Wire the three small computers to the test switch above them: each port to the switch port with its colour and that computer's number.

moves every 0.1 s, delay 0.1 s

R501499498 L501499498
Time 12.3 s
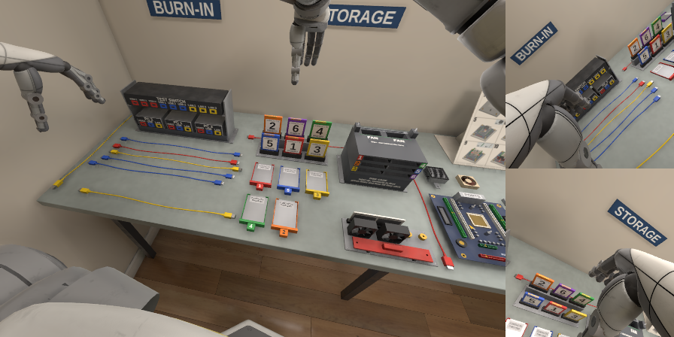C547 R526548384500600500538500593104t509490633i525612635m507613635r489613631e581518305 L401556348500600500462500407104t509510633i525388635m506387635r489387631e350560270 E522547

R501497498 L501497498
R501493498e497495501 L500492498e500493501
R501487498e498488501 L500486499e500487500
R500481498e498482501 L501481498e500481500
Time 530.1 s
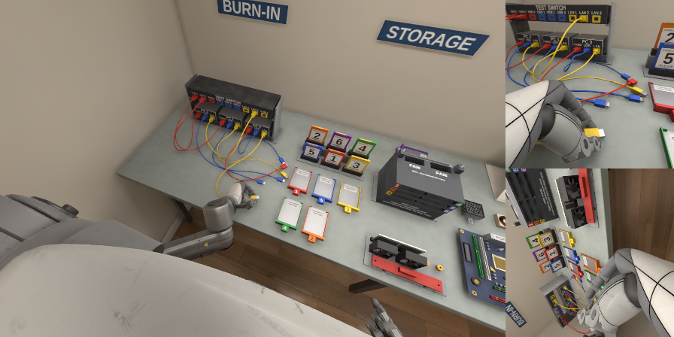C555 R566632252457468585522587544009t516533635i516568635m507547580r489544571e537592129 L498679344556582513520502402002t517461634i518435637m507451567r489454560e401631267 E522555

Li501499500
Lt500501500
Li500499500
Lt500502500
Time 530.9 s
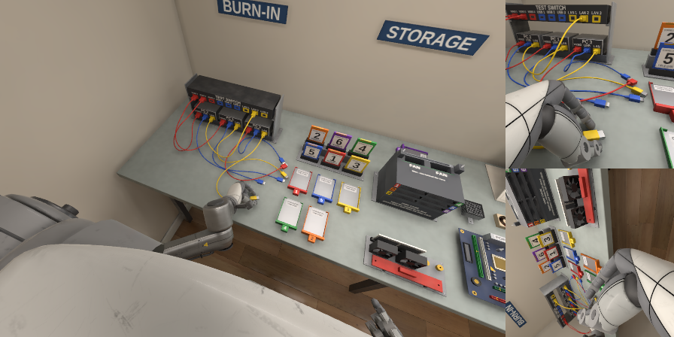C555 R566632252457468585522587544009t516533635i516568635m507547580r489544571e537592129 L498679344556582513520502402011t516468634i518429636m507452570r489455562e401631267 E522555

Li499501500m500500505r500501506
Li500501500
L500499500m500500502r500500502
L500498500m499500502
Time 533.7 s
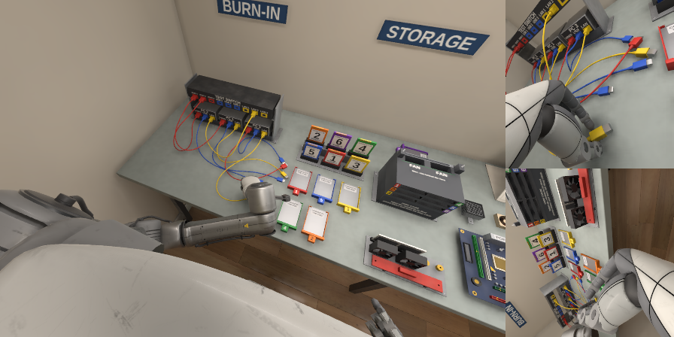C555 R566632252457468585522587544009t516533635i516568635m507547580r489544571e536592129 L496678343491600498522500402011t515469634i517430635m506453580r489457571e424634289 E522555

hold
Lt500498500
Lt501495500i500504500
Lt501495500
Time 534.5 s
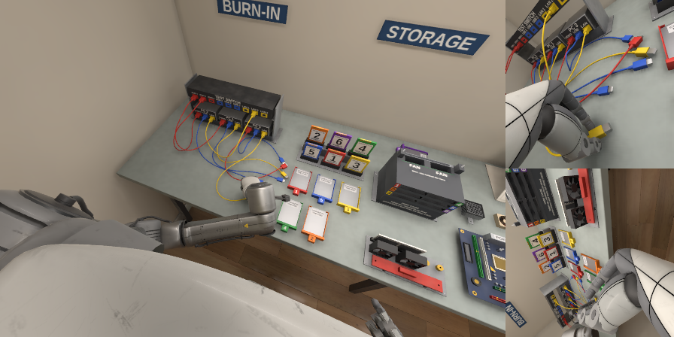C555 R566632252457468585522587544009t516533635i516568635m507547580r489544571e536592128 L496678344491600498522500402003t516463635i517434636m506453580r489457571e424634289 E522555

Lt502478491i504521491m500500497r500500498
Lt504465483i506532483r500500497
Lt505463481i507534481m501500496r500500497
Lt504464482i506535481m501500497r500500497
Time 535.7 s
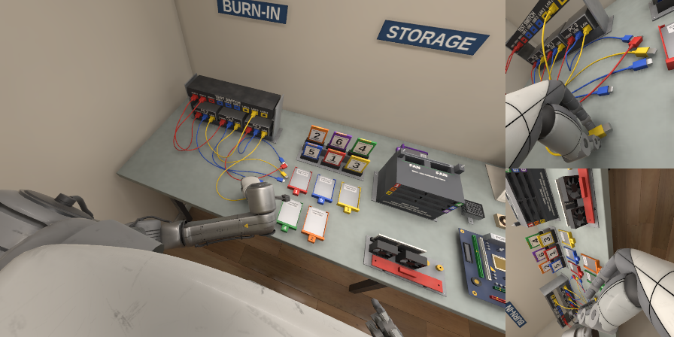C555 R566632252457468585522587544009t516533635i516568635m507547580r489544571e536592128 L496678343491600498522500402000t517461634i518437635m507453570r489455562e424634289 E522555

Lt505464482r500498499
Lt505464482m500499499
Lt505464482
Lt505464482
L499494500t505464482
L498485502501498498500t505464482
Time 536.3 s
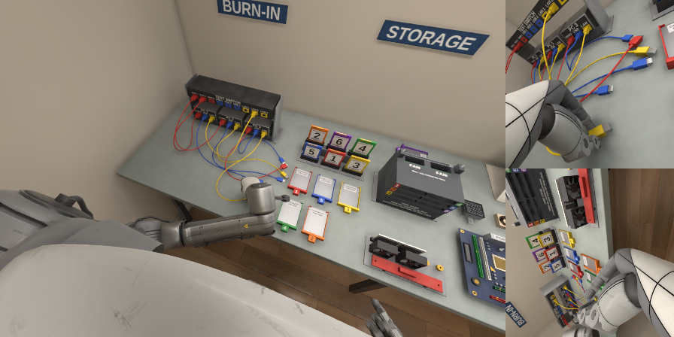C555 R566632252457468585522587544009t516533635i516568635m507547580r489544571e536592128 L496678343491600498522500402001t517461634i518437635m507451567r489453560e424634289 E522555

L498478508501494495500t505464482
L497473515502490494500t505464482
L497471521503487493500t505464482
L498473525503485493500t505464482e513499510
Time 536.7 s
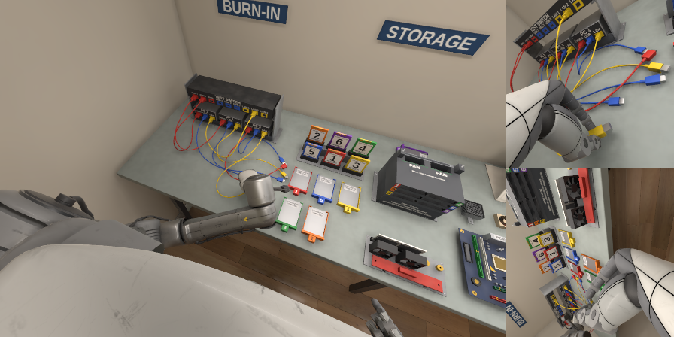C555 R566632252457468585522587544009t516533635i516568635m507547580r489544571e536592129 L496669347497600499530500405001t517461634i518437635m507451567r489453560e425634290 E522555

L498474527503483493500t505464482e516498512
L498475528504483494500t505464482e518498512
L498476527505483494500t505464482
L498475527505483494500t505464482
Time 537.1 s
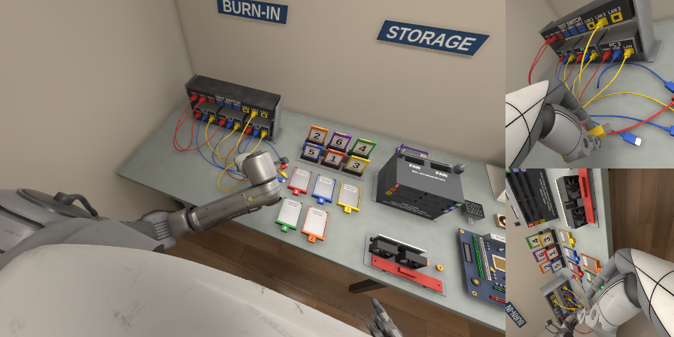C555 R566632252457468585522587544009t516533635i516568635m507547580r489544571e536592128 L495658359508600504552500415001t517461634i518437635m507451567r489453560e431634294 E522555

L499476528505483495500t505464482
L500479529506484495500t505464482
L502482533505484497500t505464482e524491522
L505484537502483500500t505464482e532485530
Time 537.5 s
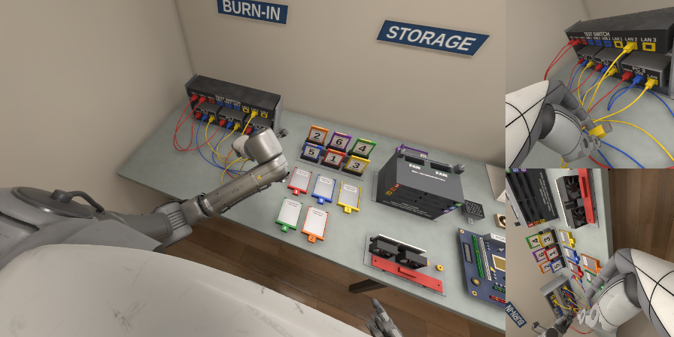C555 R566632252457468585522587544009t516533635i516568635m507547580r489544571e536592128 L495648372514598515573500431001t517461634i518437635m507451567r489453560e441633300 E522555

L507487540499483502500t505464482e542483528
L509492539496485503500t505464482e548481523
L509496533496487503500t505464482e543480521
L507497528497489503500t505464482e533479521
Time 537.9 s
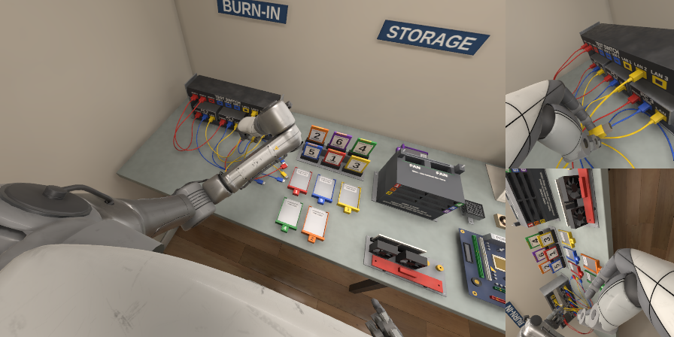C555 R566632252457469585522587543009t516533635i516568635m507547580r489544571e536592128 L498643390509598516587500451001t517461634i518437635m507451567r489453560e458625311 E522555

L505498523497491502500t505464482
L503498519498494501500t505464482
L502499512499497500500t505464482
L500499504500499500500t505464482
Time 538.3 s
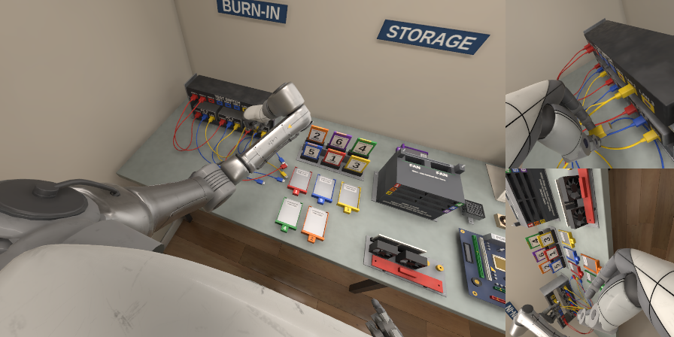C555 R565632252457468585522587544009t516533635i516568635m507547580r489544571e536592128 L500642400503599511593501464001t517461634i518437635m507451567r489453560e470616320 E522555

Lt505464482
L499499499t505464482
Lt505464482
L501499504t505464482
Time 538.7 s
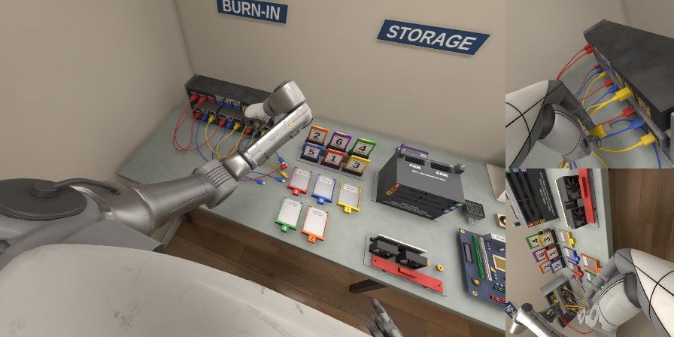C555 R566632252457468585522587544009t516533635i516568635m507547580r489544571e536592128 L501642402503599511594501465001t517461634i518437635m507451567r489453560e471615321 E522555

L503499511501500500500t505464482
L505499515t505464482
L506499517501500499500t505464482
L506499516t505464482
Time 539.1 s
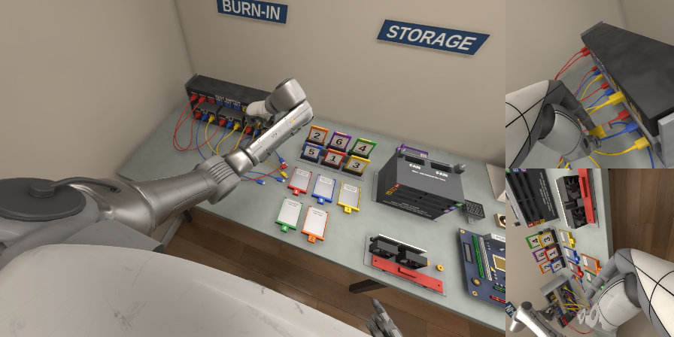C555 R566632252457468585522587544009t516533635i516568635m507547580r489544571e536592128 L502642406503599512594501465001t517461634i518437635m507451567r489453560e473612323 E522555

L505498515501500499500t505464482
L504498512t505464482
L502499509t505464482
L501499505t505464482
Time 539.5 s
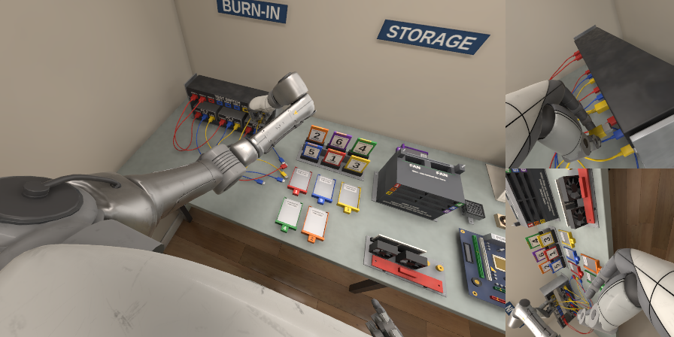C555 R565632252457468585522587544009t516533635i516568635m507547580r489544571e536592128 L505642413504599512594500465001t517461634i518437635m507451567r489453560e476606327 E522555

L500499501t505464482
Lt505464482
Lt505464482
Lt505464482
L499499500t505464482
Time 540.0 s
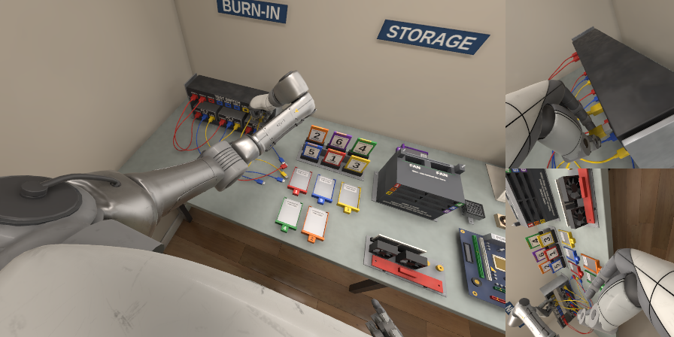C555 R565632252457468585522587544009t516533635i516568635m507547580r489544571e536592128 L506642414504599513594500465001t517461634i518437635m507451567r489453560e477605328 E522555

L499499501t505464482
L500499502t505464482
L500499502t505464482
L501499502t505464482
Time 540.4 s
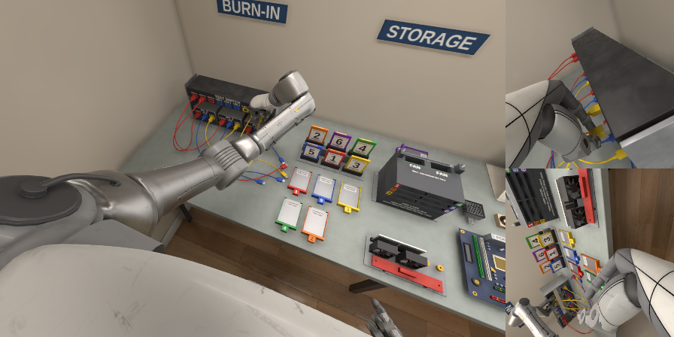C555 R565632252457468585522587544009t516533635i516568635m507547580r489544571e536592128 L506642415504599513594500465001t517461634i518437635m507451567r489453560e478605328 E522555

L501499503t505464482
L501499503t505464482
L500500504t505464482
L501500504t505464482i507535481
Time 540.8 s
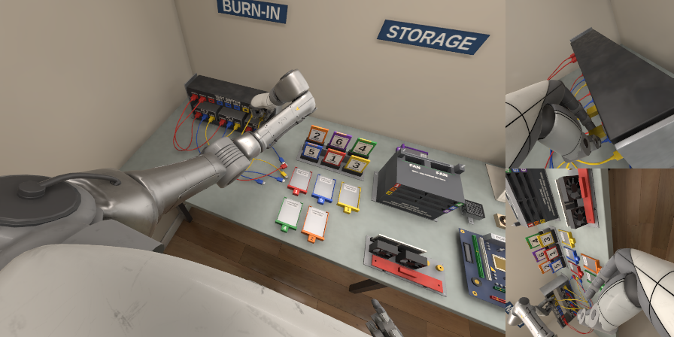C555 R566632252457468585522587544009t516533635i516568635m507547580r489544571e536592128 L506642417504599513594500465001t517461634i518437635m507451567r489453560e479603329 E522555

L501500505t505464482
L501500506t505464482
L501500506t505464482
L501500507501500500500t505464482
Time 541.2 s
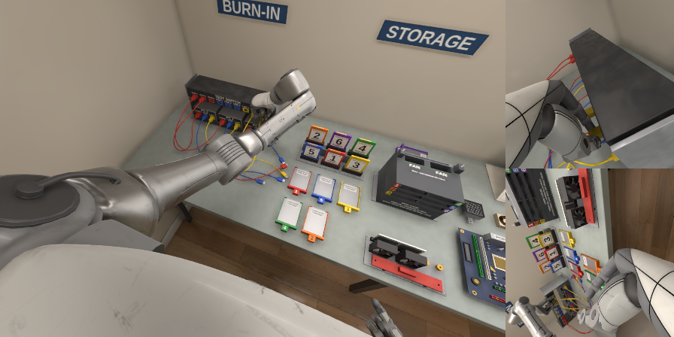C555 R566632252457468585522587544009t516533635i516568635m507547580r489544571e536592129 L507642419504599512594500465001t517461634i517437635m507451567r489453560e480601331 E522555

L502501507t505464482
L501501506t505464482
L501501506t504464481
Lt504464481
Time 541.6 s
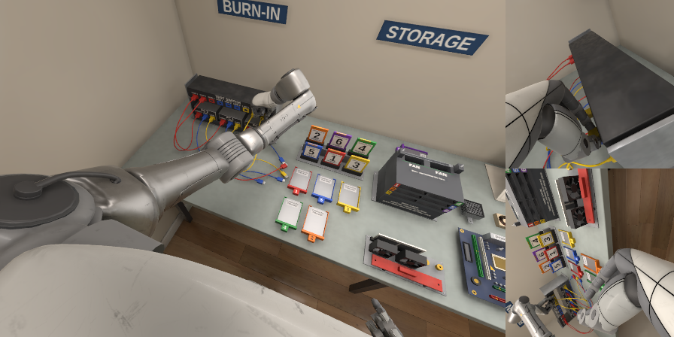C555 R566632252457468585522587544009t516533635i516568635m507547580r489544571e536592129 L507642420504599513594501465001t517461634i517437635m507451567r489453560e481600332 E522555

Lt504464481
Lt504464482
L500501504t502481493i503519493
L499501501t500499500i500500501
L498501500t500501500i500499500
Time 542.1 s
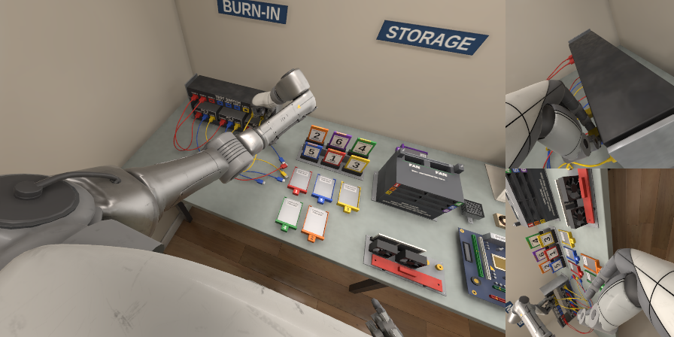C555 R566632252457468585522587544009t516533635i516568635m507547580r489544571e536592129 L507642419504599513594501465002t517461634i517436635m507451567r489453560e481600332 E522555

L498501500
L497499499t500500499i500500499
L497496497t500500499
L497493496t500501500i500498500
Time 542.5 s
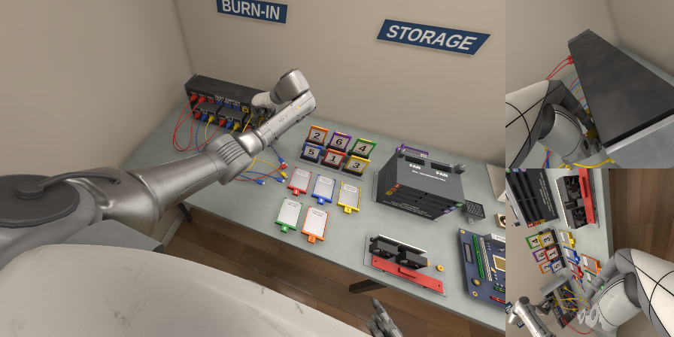C555 R565632252457468585522587544009t516533635i516568635m507547580r489544571e536592128 L507642418504599513594501465005t516464634i517435635m507451567r489453560e479601330 E522555

L497490495t500501500
L496488494i500499500
L496487492t500501500m500500502r500501502
L498487485500502500500t499505500i499496500r500502505
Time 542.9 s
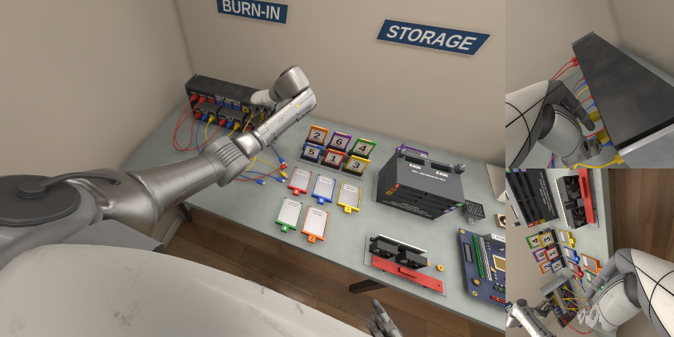C555 R565632252457468585522587544009t516533635i516568635m507547580r489544571e536592128 L506638416504599513594501465007t516465634i517433635m507451567r489453560e478603330 E522555

L503487474500504500500m500502507r500501506e491515490
L511492464500507500500i499496500m500502509r500501506
L519501457499511500500t500502500i500498500r500501505
L525510455499514500500m499499504r500502504
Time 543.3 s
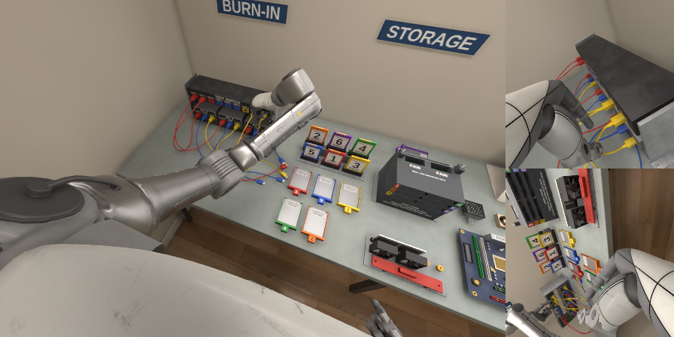C555 R566632252457468585522587544009t516533635i516568635m507547580r489544571e536592128 L509634404505599513590501457013t515470634i516428635m507453576r489455567e475610325 E522555

L528516456500515500500m499500502r500501503
L527523460499515500500m500500502
L524530465499514500500m500500502e494519475
L518538473500514499500e488517479
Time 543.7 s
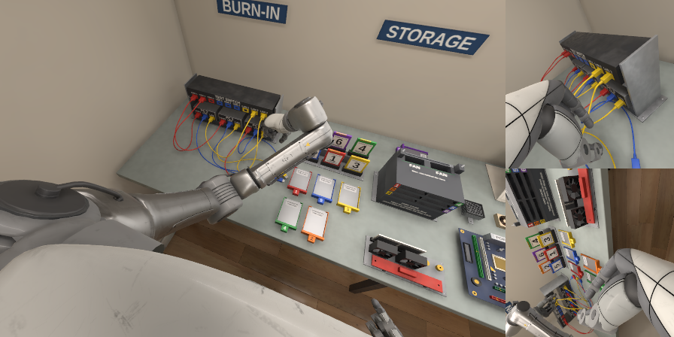C555 R565632252457468585522587544009t516533635i516568635m507547580r489544571e536592128 L521643386508599512579501438014t515471634i516428635m507453579r489456571e474620312 E522555

L510545483499514499500
L504545492499513499500
L500542497500512499500
L498536499500509499500
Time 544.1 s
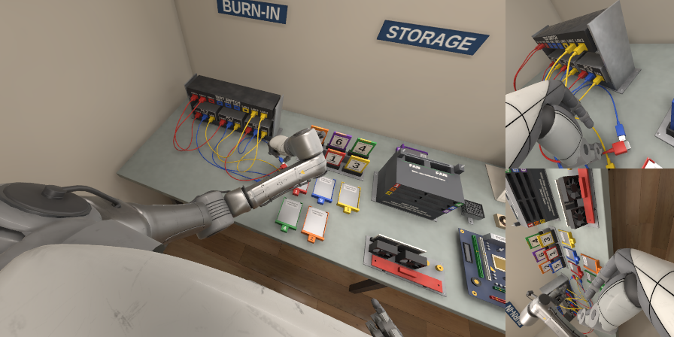C555 R566632252457468585522587544009t516533635i516568635m507547580r489544571e536592128 L526662379510599509565500424014t515471634i516428635m507453580r489456571e468627304 E522555

L498529500500505499500
L499519500
L499508500500501499500
hold
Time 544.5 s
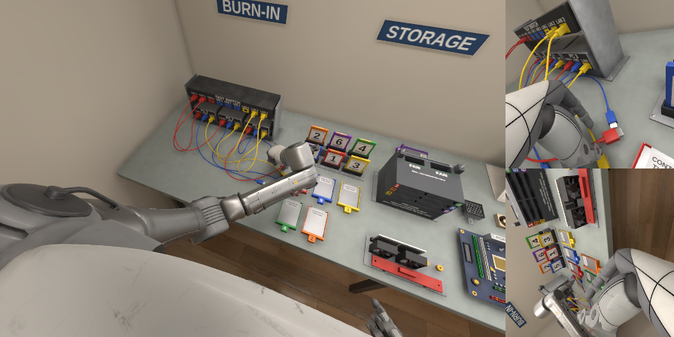C555 R566632252457468585522587544009t516533635i516568635m507547580r489544571e536592128 L526673379511599508559500419014t515471634i516428635m507453580r489456571e465629301 E522555

hold
L498499500
hold
L498499500
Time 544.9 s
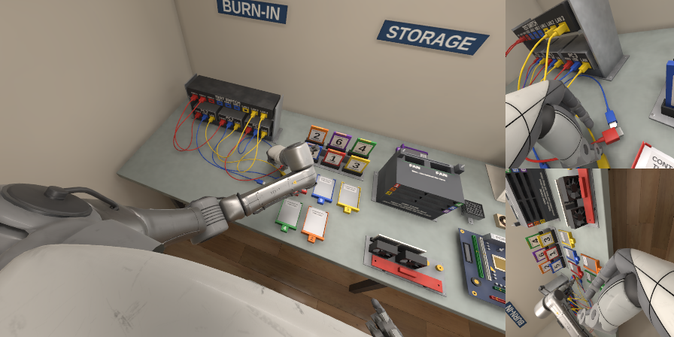C555 R566632252457468585522587544009t516533635i516568635m507547580r489544571e536592128 L526673380512599508559500419014t515471634i516428635m507453580r489456571e465629301 E522555

hold
hold
hold
L502501502498501503500
L506503503496502506500
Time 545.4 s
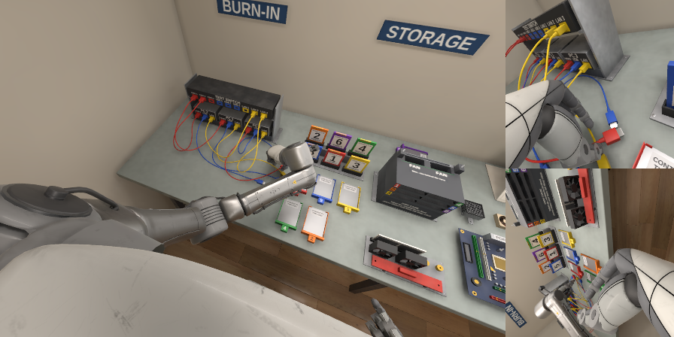C555 R566632252457468585522587544009t516533635i516568635m507547580r489544571e536592128 L525673380512599508559500419014t515471634i516428635m507453580r489456571e464629301 E522555

L509503504496503507500
L508504503496502507500
L505506502497501504500e510492509
L502508501
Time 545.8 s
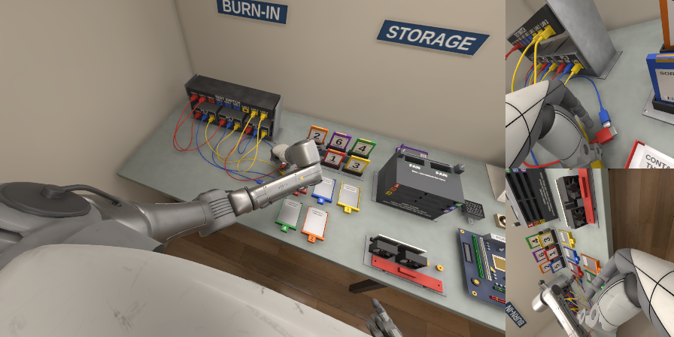C555 R566632252457468585522587544009t516533635i516568635m507547580r489544571e536592128 L528676381502600502556500417014t515471634i516428635m507453580r489456571e471625305 E522555

L499507500
L499503500
L499501499
hold
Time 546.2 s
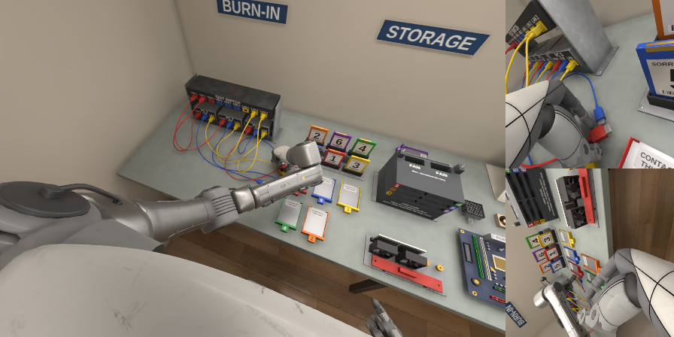C555 R566632252457468585522587544009t516533635i516568635m507547580r489544571e536592128 L529678381501600501556500417014t515471634i516428635m507453580r489456571e472624307 E522555

L499499500
Li500501500
Lt501497500i500504500
hold
Li500504500
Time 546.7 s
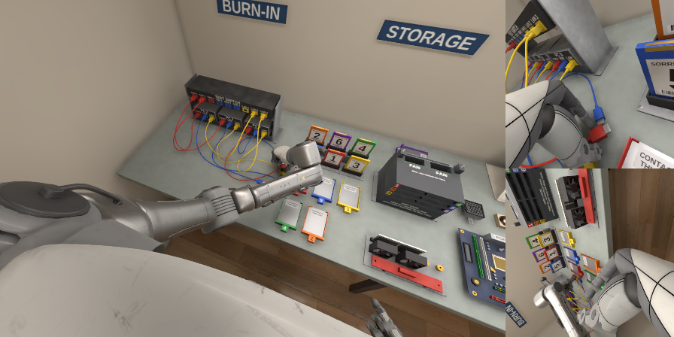C555 R566632252457468585522587544009t516533635i516568635m507547580r489544571e536592128 L529679382501600501556500417013t515470634i517429635m507453580r489456571e472624307 E522555

Lt500498501i500504500
Lt500498501i500504500
Lt500497500i500505500
Lt501494498i501506498
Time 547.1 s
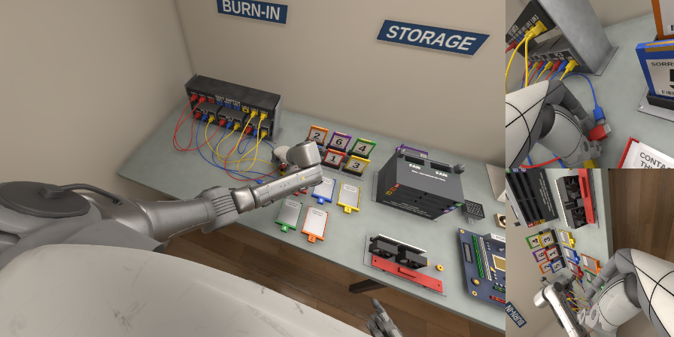C555 R566632252457468585522587544009t516533635i516568635m507547580r489544571e536592128 L529679382501600501556500417008t516467635i517433636m507453580r489456571e472624307 E522555

Lt502479493i504520492m500500498r500500498
Lt504466485i506532484m500500496r500500497
Lt505462483i507535482r500500497
Lt505463483m500500497r500500497
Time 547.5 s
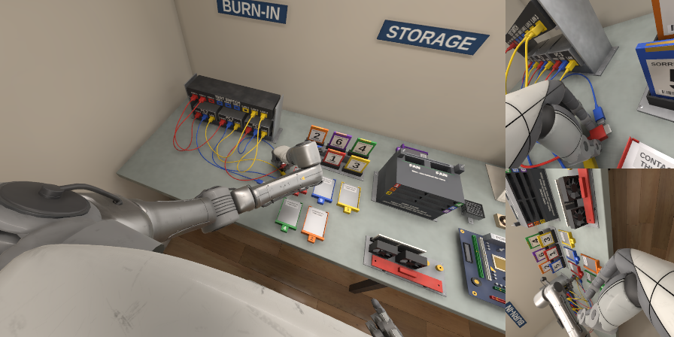C555 R566632252457468585522587544009t516533635i516568635m507547580r489544571e536592128 L529679382501600501556500417005t516465634i518435635m507453578r489456569e472624307 E522555

Lt504464483m500500497r500500497
Lt504463483m500500497r500500497
Lt504464483m500500497r500499497
Lt504464483i507535481m500500497r500499497
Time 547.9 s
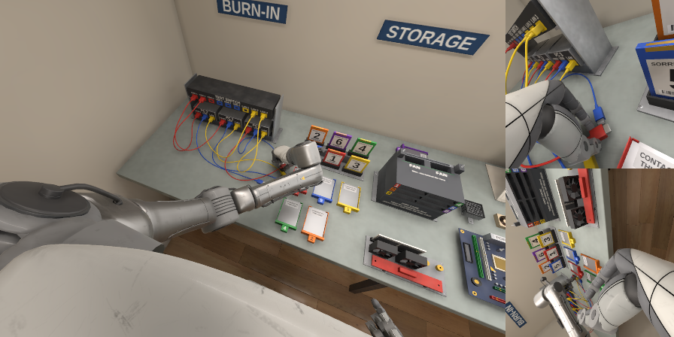C555 R566632252457468585522587544009t516533635i516568635m507547580r489544571e536592128 L529679382501600501556500417004t516465634i517435635m507453574r489456566e472624307 E522555

Lt504464483m500500497r500499497
L499499499t504464483m500500497r500499497
L500499499t504464483m500500497
Lt504464483m500499498r500499498
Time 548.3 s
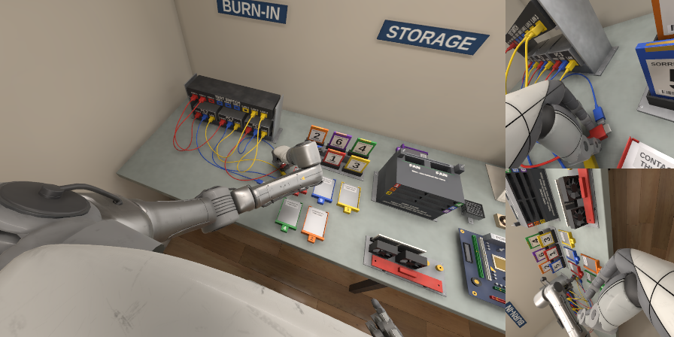C555 R566632252457468585522587544009t516533635i516568635m507547580r489544571e536592128 L529679381501600501556500417004t516464634i517435635m507453570r489455562e472624307 E522555

Lt504464483m500499498r500499499
Lt504464483
Lt504464483
L498494498t504464483
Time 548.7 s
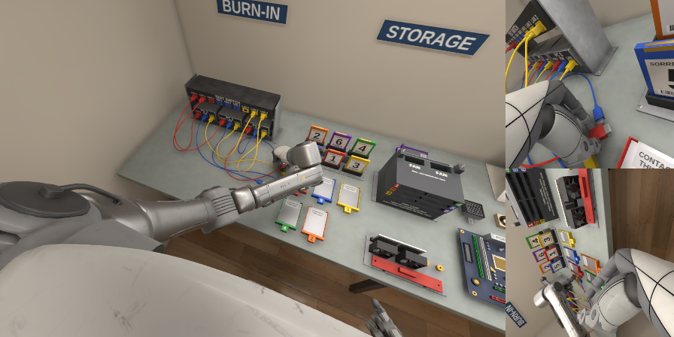C555 R566632252457468585522587544009t516533635i516568635m507547580r489544571e536592128 L529679381501600501556500417005t516464634i517435635m507451567r489454560e472624307 E522555

L496486495501500499500t504464483
L492477492503500497500t504464483
L486471488504500496500t504464483
L480465485504501495500t504464483
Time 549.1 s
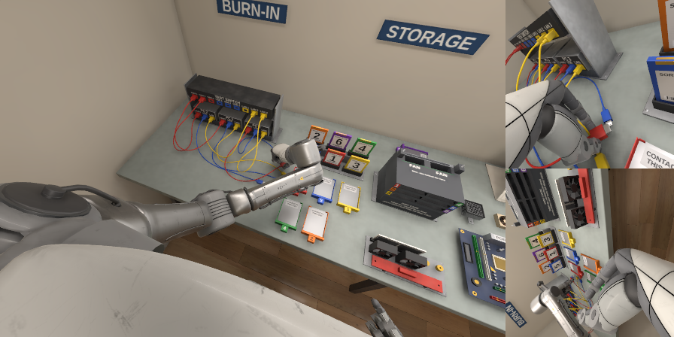C555 R565632252457468585522587544009t516533635i516568635m507547580r489544571e536592128 L527671379504600504556501417005t516464634i517435635m507451567r489454560e469626305 E522555

L475461482504501494500t504464483e469513488
L471459482505501493500t504464483e467511488
L468460483505501494500t504464483e468510488
L463463488505500495500t504464483e469507489
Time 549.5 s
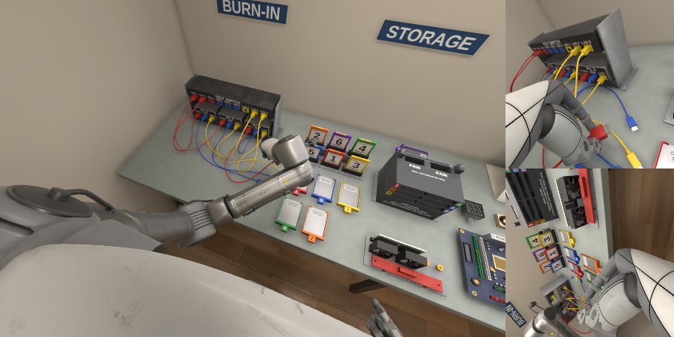C555 R566632252457468585522587544009t516533635i516568635m507547580r489544571e536592128 L517654372514598511554502416005t516464634i517435635m507451567r489454560e456632299 E522555

L458469494504499495500t505464483e468505492
L453477501502498496500t505464483e467503495
L450485509501496498500t505464483e468501496
L448489513502496499500t505464483e468498497
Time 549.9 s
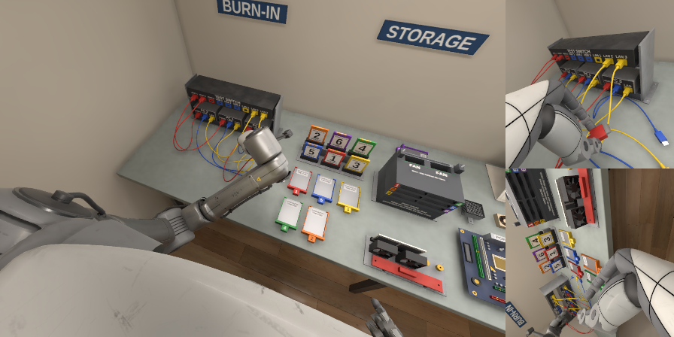C555 R566632252457468585522587544009t516533635i516568635m507547580r489544571e536592129 L498642371521596516556502417005t516464634i517435635m507451567r489454560e442634295 E522555

L449492514502496498500t505464483e467498496
L449493515501495498500t505464483e469497497
L450494517501494499500t505464483e471495499
L452496520501493500500t505464483e476494502
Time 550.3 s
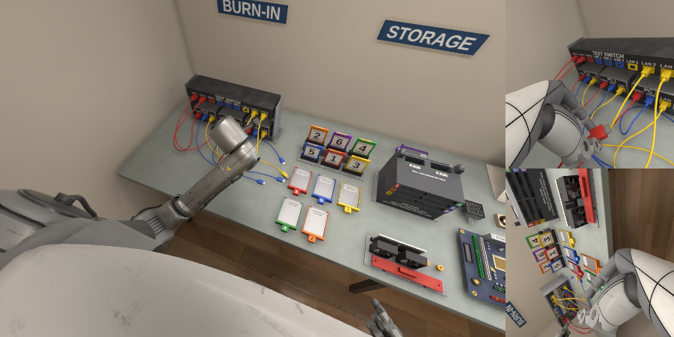C555 R566632252457468585522587544009t516533635i516568635m507547580r489544571e536592128 L476639378522595519562501421005t516464634i517435635m507451567r489454560e428634294 E522555

L453497522500491501500t505464483e483493506
L455498524499489502500t505464483e488492510
L456499526499487503500t505464483e491491514
L457500529498487503500t505464483e493490517
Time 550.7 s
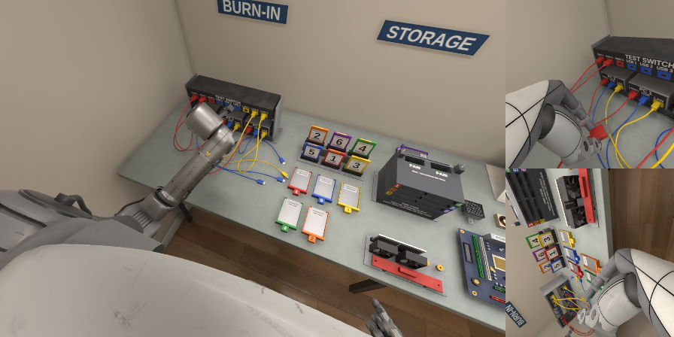C555 R566632252457468585522587544009t516533635i516568635m507547580r489544571e537592128 L456638389518596521573502431005t516464634i517435635m507451567r489454560e419631296 E522555

L460501532498488502500t505464483e496489521
L469502536498488502500t505464483e503487527
L481503541497488503500t505464483e512484535
L494503542497489503500t505464483e520482538
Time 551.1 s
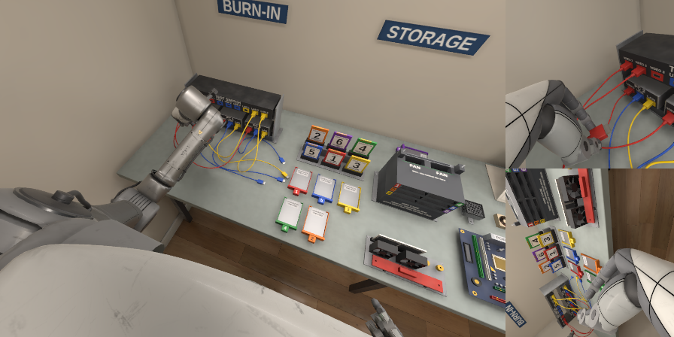C555 R566632252457469585522587544009t516533635i516568635m507547580r489544571e537592128 L440639404512597520584501446005t516464634i517435635m507451567r489454560e418626305 E522555

L504503539497490503500t505464483e525481537
L509502534498491503500t505464483
L510501528498493503500t505464483
L510501522498495502500t505464483
